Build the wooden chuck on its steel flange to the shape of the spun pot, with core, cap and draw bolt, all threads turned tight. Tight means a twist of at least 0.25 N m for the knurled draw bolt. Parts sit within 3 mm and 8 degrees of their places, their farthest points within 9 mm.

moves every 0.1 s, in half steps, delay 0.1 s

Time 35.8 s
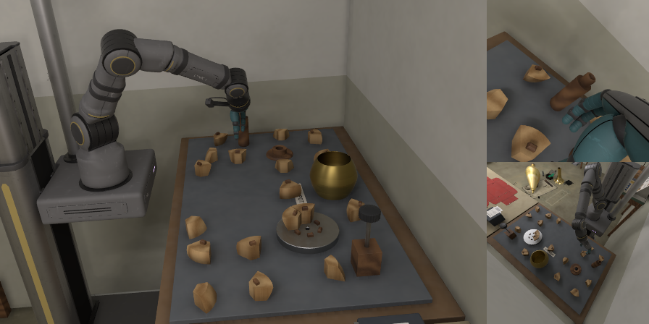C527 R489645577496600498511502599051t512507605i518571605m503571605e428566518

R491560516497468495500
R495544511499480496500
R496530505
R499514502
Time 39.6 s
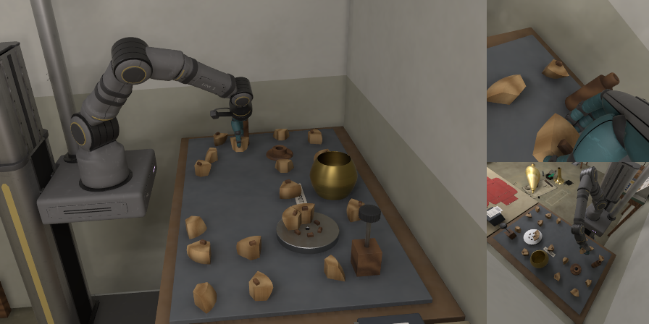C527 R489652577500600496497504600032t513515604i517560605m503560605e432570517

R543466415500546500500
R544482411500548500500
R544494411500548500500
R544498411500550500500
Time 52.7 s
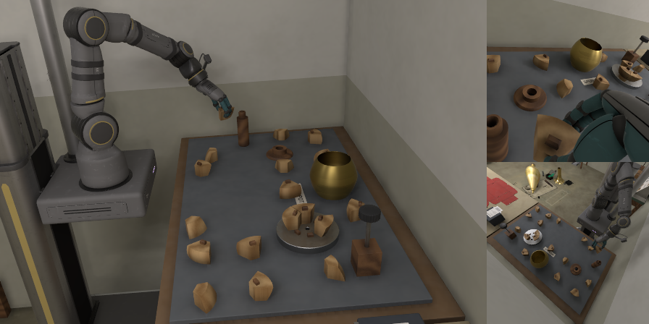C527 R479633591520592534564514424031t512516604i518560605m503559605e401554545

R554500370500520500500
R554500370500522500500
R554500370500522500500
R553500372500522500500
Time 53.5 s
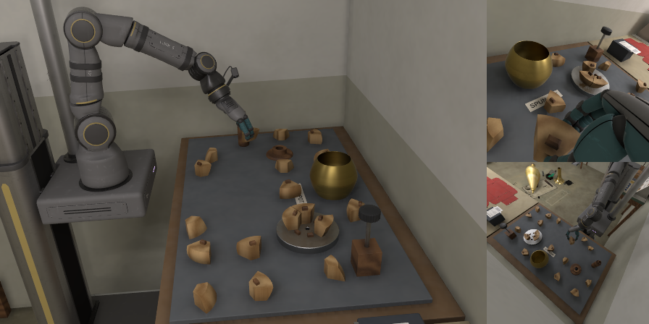C527 R497633547527592528544514411031t512516604i518560605m503559605e401554540

R552500369500520500500
R553498372501520498500
R553500372501522498500
R553500372501522498500
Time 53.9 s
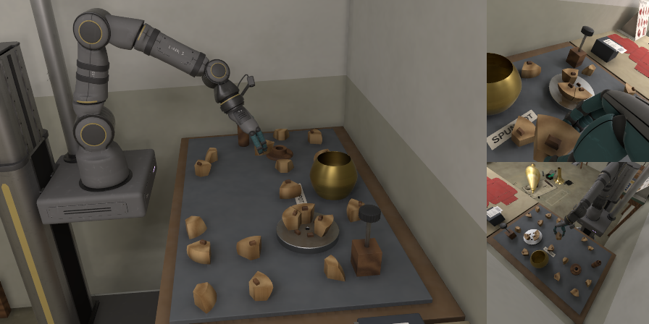C527 R506633525530592525533515407031t512516604i518560605m503559605e408555540

R552500369500522500500
R553500372498520499500
R553498372498520499500
R553500372498520499500
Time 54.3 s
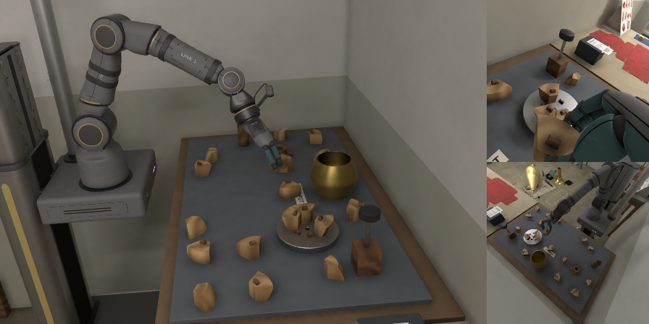C527 R515633503533592521521515403031t512516604i518560605m503559605e419558538

R551504371501520498500
R551512373501520498500
R547526385501518498500
R543542400498516499500
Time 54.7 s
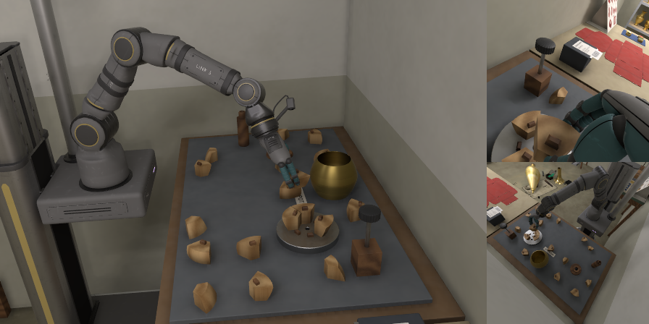C527 R522634484535592518511515402031t512516604i518560605m503559605e431565531

R533554422498512499500
R525558443498510499500
R514548465501506498500
R509534484
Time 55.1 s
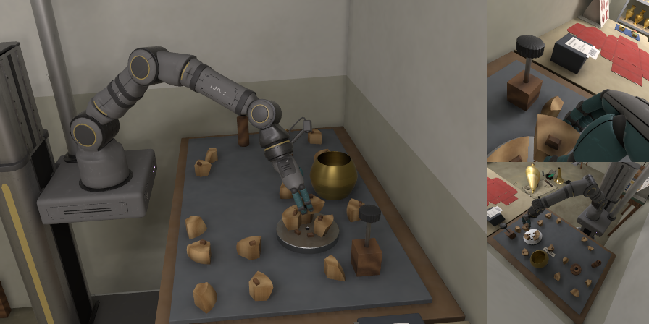C527 R529643468536592514503514401031t512516604i518560605m503559605e442575525

R502518494
hold
hold
hold
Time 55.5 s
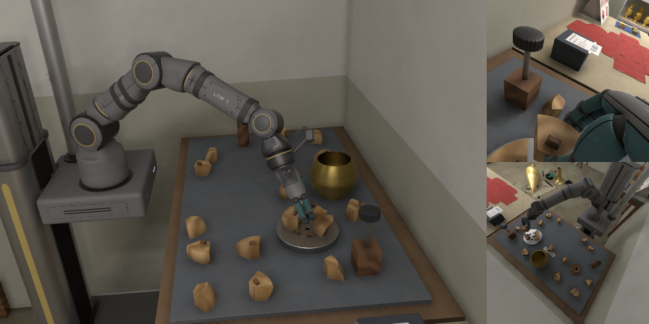C527 R529646467537592514502515401031t512516604i518560605m503559605e444578523

hold
hold
hold
R499500502
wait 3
R500508500
R500518500499500498500
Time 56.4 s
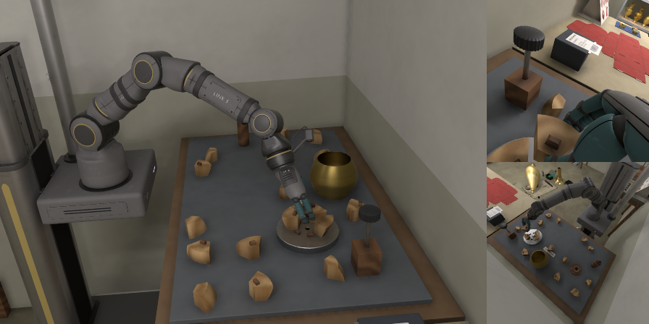C527 R529646467537592514502515401031t512516604i518560605m503559605e443578523

R499528502
R501530504
R500528506
R500528506
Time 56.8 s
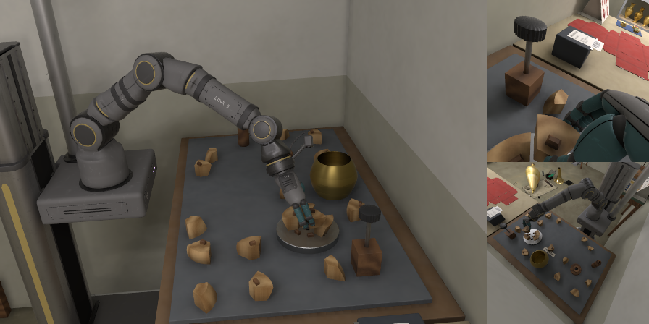C527 R530651467538591514502514401031t512516604i518560605m503559605e444579524

R498526506
R499524504
R499518504
R499514502
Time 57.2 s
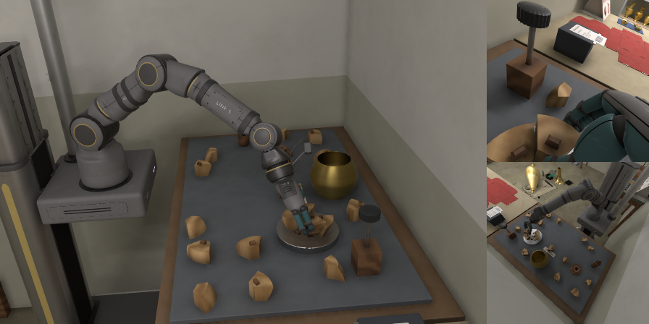C527 R529655468538591514502514401031t512516604i518560605m503559605e445580524

R500512500
R500512500
R500512500
R500512500
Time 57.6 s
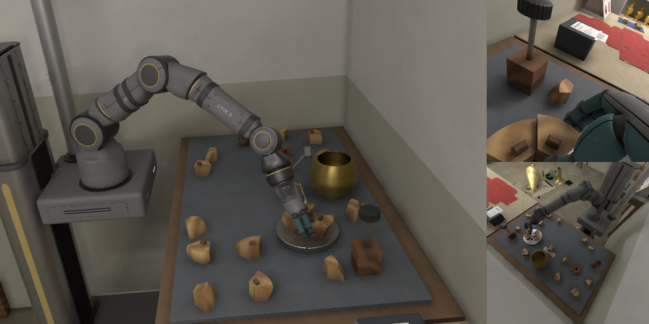C527 R529658469538591514502514401031t512516604i518560605m503559605e446581525

R500512500
R500510500
R500506500
hold
